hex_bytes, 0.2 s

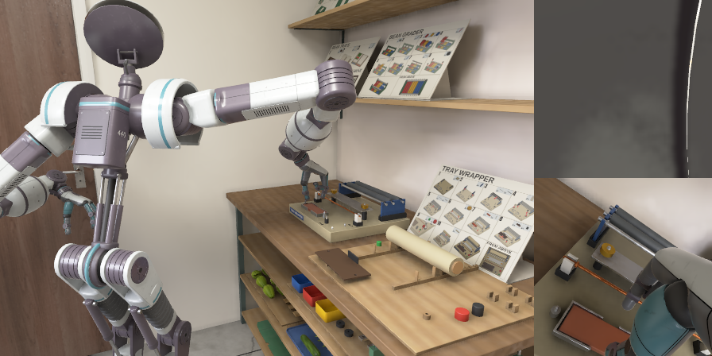R 194 461 1555, 0 100 1, 94 0 34, 32, tips 21 22 153, 21 94 154, 9 54 92. L -773 553 1471, 17 89 -43, -98 19 2, 93, tips 21 -1 153, 30 -115 154, 6 -115 154. Base. Camera 1397, -1 24 97, 100 2 0

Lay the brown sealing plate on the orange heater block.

7C484F7A87C67FD7FFB3D8007D180080283180080080080080080080080080080037E800800800800800800800800800800800800
